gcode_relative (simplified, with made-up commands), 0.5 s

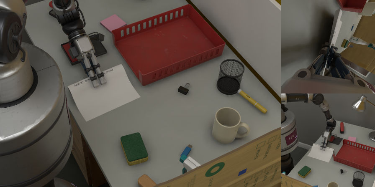R 342 178 32, 5 -81 -58, 4 -58 82, 3. Camera -35 -841 1255, 30 57 -77, 88 -47 1

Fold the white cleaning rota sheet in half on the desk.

G91 G1 X-0.3 Y1.1 Z-0.3 A-0.3 B0.0 C-0.3 S21.8
